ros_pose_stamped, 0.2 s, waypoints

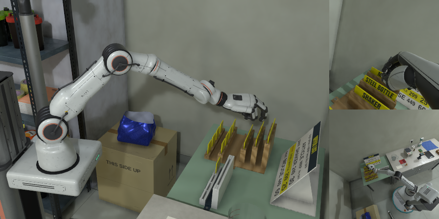R 848 390 1050, 44 28 -85, 89 -4 44, 4, tips 27 82 165, 30 113 178, 6 102 178, -14 54 83, -30 54 77. Base. Camera 678 -1061 1849, -15 87 -48, 99 17 1
pose: {position: {x: 0.8483, y: 0.3897, z: 1.0500}, orientation: {x: 0.673, y: 0.689, z: 0.264, w: 0.060}}
gripper: {position: 0.0038}
thumb: {thumb_x: 0.0270, thumb_y: 0.0823, thumb_z: 0.1648}
index: {index_x: 0.0301, index_y: 0.1127, index_z: 0.1778}
middle: {middle_x: 0.0058, middle_y: 0.1020, middle_z: 0.1783}
ring: {ring_x: -0.0141, ring_y: 0.0537, ring_z: 0.0835}
little: {little_x: -0.0304, little_y: 0.0538, little_z: 0.0774}
base: {forward: 0.0000, left: 0.0000, turn_left: 0.000}

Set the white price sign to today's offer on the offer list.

pose: {position: {x: 0.8587, y: 0.3890, z: 1.0225}, orientation: {x: 0.676, y: 0.686, z: 0.263, w: 0.061}}
gripper: {position: 0.0037}
thumb: {thumb_x: 0.0270, thumb_y: 0.0824, thumb_z: 0.1648}
ring: {ring_x: -0.0142, ring_y: 0.0532, ring_z: 0.0840}
little: {little_x: -0.0297, little_y: 0.0536, little_z: 0.0775}
base: {forward: 0.0002, left: 0.0000, turn_left: 0.000}
